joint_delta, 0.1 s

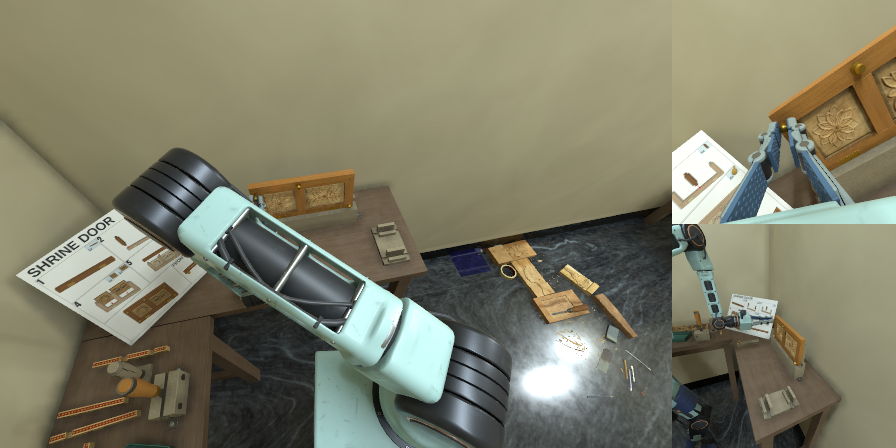R joints -62 64 -8 118 47 -82 -154, 520 349 204, 98 19 -7, 16 -93 -34, 12. Torso joints 426. Base. Camera -7 132 794, 60 -2 -80, -3 -100 0

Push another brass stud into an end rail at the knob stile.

R504499496494494508497488 B500500500
